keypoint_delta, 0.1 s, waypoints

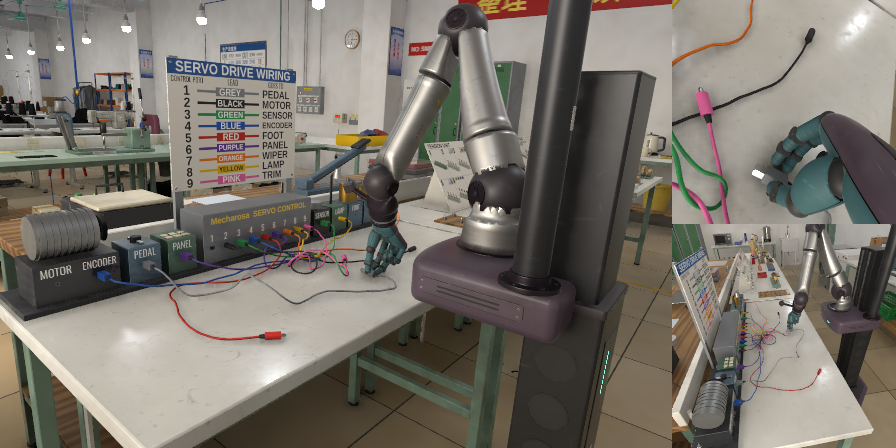R 104 381 1076, -30 95 -6, 64 25 72, 16, tips 15 31 125, 24 62 125, 6 61 125, -10 40 66, -22 39 60. Base. Camera 403, 1 25 97, 100 -4 0

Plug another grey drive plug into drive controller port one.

R491499490513507516508500510t500502500i500499500m500500500r500500500l500500499 B500500500
